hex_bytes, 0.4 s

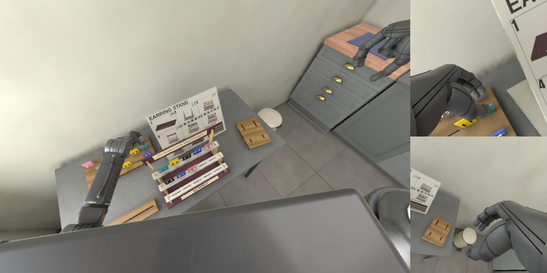R 352 205 293, -1 100 0, -15 0 99, 36, tips 13 15 104, 20 63 105, 5 63 105, -9 34 56, -18 32 50. L -320 664 370, 25 95 19, 53 3 -85, 19, tips 12 -23 105, 20 -56 105, 5 -55 105, -8 -34 55, -18 -33 50. Base. Camera 1575, 0 86 51, 100 0 0

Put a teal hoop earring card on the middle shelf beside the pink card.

8048017FE8008008008DB80080080080080080080080080080080080080080080073277F9497A8802811C22800800800800800800800800800800800800800800800800800800
